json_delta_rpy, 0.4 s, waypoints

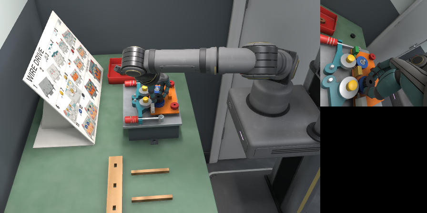R 448 45 939, 0 0 -100, -72 -69 0, 24, tips 11 21 104, 20 58 105, 6 57 105. Base. Camera 507 832 1583, -6 -75 -66, -100 8 0

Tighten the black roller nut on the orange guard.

{"arm": {"position": {"x": 0.1, "y": -0.2, "z": -1.5}, "rotation": {"roll": 0.1, "pitch": -0.1, "yaw": 37.2}, "grip": 0.42, "thumb": {"thumb_x": 0.6, "thumb_y": -4.0, "thumb_z": -0.1}, "index": {"index_x": 0.0, "index_y": 4.9, "index_z": 0.0}, "middle": {"middle_x": 0.0, "middle_y": 5.0, "middle_z": 0.1}}, "base": {"forward": 0.2, "left": 0.1, "turn_left": 0.0}}
